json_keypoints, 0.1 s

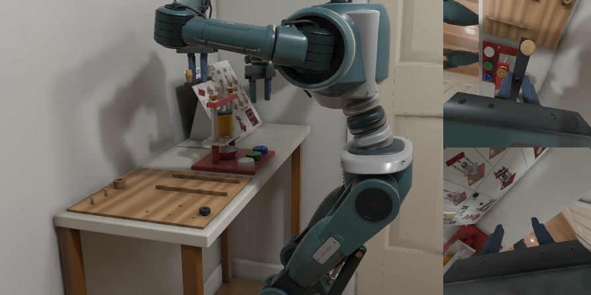R 348 -370 152, 0 0 -100, -48 -88 0, 59. L 416 20 273, 0 0 -100, 100 -1 0, 22. Base. Camera -170 1353 455, 35 -90 -26, -93 -36 -3
{"right": {"points": [348.1, -369.7, 271.9, 367.5, -335.2, 151.9, 329.5, -404.6, 151.9]}, "left": {"points": [416.5, 19.3, 392.9, 437.2, 19.4, 272.9, 395.6, 19.7, 272.9]}, "base": [0.0, 0.0, 0.000]}

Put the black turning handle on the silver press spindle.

{"right": {"points": [347.8, -369.8, 271.9, 367.2, -335.2, 151.9, 329.3, -404.6, 151.8]}, "left": {"points": [399.6, -26.7, 408.9, 409.6, -26.4, 288.9, 389.3, -26.5, 288.9]}, "base": [0.0, 0.1, 0.000]}
